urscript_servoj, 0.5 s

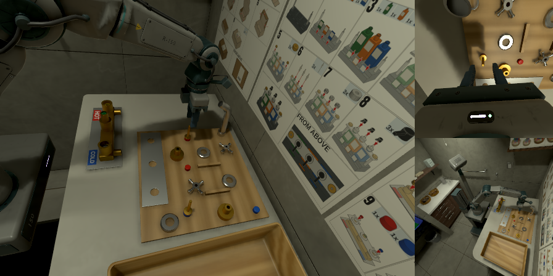R joints 1 35 20 80 -13 66 20, 628 114 989, 0 -1 -100, 0 -100 1, 40. Torso joints 479. Base. Camera 447 -379 1432, 33 63 -70, 94 -28 19
servoj([0.0169, 0.6140, 0.3408, 1.4046, -0.2232, 1.1572, 0.3524])
rq_move(163)
set_torso([0.479])
set_base([0.000, 0.000, 0.0000])

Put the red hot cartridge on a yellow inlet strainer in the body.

servoj([0.0132, 0.6307, 0.3368, 1.4216, -0.2253, 1.1293, 0.3570])
set_base([0.000, 0.000, -0.0002])
